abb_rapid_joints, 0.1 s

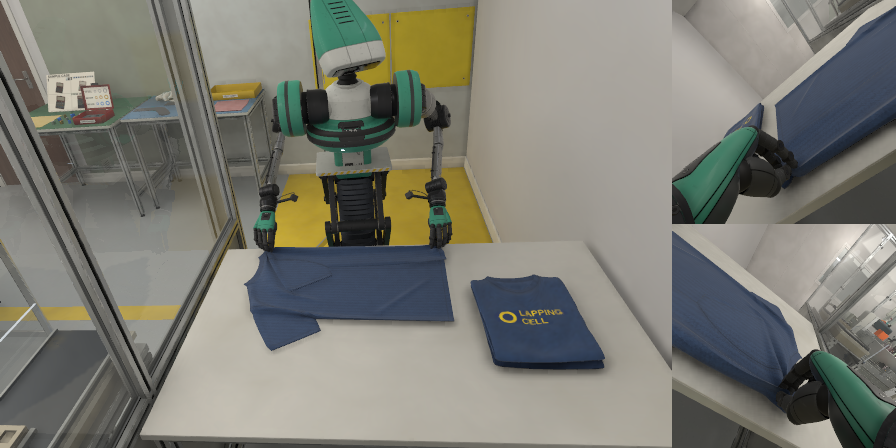R joints -66 8 18 128 43 -12 -22, 191 -331 28, 27 -1 -96, 96 -11 27, 0, tips 15 46 121, 16 60 125, 4 56 125, -12 52 121, -28 55 109. L joints -59 27 5 126 -12 -13 35, 247 273 26, 31 -2 -95, -95 9 -31, 0, tips 16 -50 121, 28 -53 125, 4 -55 126, -12 -49 122, -27 -51 110. Torso joints 371. Base. Camera 1578 -23 977, -85 -4 -53, 1 100 -8
T_ROB_R: MoveAbsJ [-66.0,8.4,18.3,127.6,43.2,-11.5,-21.8], vmax, fine, tool0;
T_ROB_R: g_MoveTo 0.0;
T_ROB_R: Set_thumb [15.4,46.2,121.3];
T_ROB_R: Set_index [16.4,60.2,125.3];
T_ROB_R: Set_middle [3.8,56.5,125.1];
T_ROB_R: Set_ring [-12.3,52.3,121.4];
T_ROB_R: Set_little [-28.1,54.5,109.3];
T_ROB_L: MoveAbsJ [-58.7,27.1,5.2,126.5,-12.0,-12.8,34.7], vmax, fine, tool0;
T_ROB_L: g_MoveTo 0.0;
T_ROB_L: Set_thumb [16.3,-49.7,120.9];
T_ROB_L: Set_index [28.1,-53.2,125.3];
T_ROB_L: Set_middle [4.1,-54.9,125.6];
T_ROB_L: Set_ring [-12.3,-48.8,121.6];
T_ROB_L: Set_little [-27.4,-50.8,109.6];
Set_torso [370.9];
Set_base [0.0,0.0,0.0];

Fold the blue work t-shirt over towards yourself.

T_ROB_R: MoveAbsJ [-66.0,8.3,18.3,127.6,43.2,-11.6,-21.8], vmax, fine, tool0;
T_ROB_R: g_MoveTo 5.6;
T_ROB_R: Set_thumb [15.4,32.2,123.3];
T_ROB_R: Set_index [19.4,63.2,124.3];
T_ROB_R: Set_middle [3.8,64.5,125.1];
T_ROB_R: Set_ring [-12.2,65.3,121.4];
T_ROB_R: Set_little [-28.1,67.5,109.3];
T_ROB_L: g_MoveTo 5.1;
T_ROB_L: Set_thumb [15.3,-32.7,123.9];
T_ROB_L: Set_index [21.1,-64.2,125.3];
T_ROB_L: Set_middle [4.1,-65.9,125.6];
T_ROB_L: Set_ring [-13.3,-68.8,123.6];
T_ROB_L: Set_little [-28.4,-65.8,109.5];
Set_base [0.2,0.0,0.0];
